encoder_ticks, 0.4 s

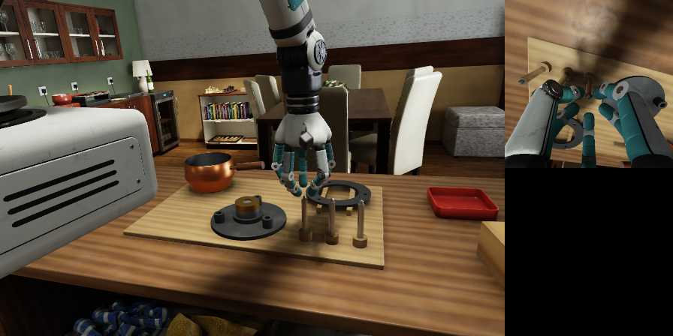R joints 8 40 108 0 32 -70, 560 -71 133, 0 0 -100, 47 88 0, 33, tips 0 -24 146, 22 -7 146, 14 19 146, -15 20 145, -22 -7 146. Torso joints 856. Base. Camera -24 -320 393, 80 50 -32, 51 -86 -7
2142,2504,3278,2050,2409,1247,33,0,-24,146,22,-7,146,14,19,146,-15,20,145,-22,-7,146,856,0,0,2048

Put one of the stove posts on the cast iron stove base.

2140,2540,3268,2050,2383,1248,26,0,-22,146,21,-6,146,13,18,146,-14,19,146,-21,-6,146,856,0,0,2048
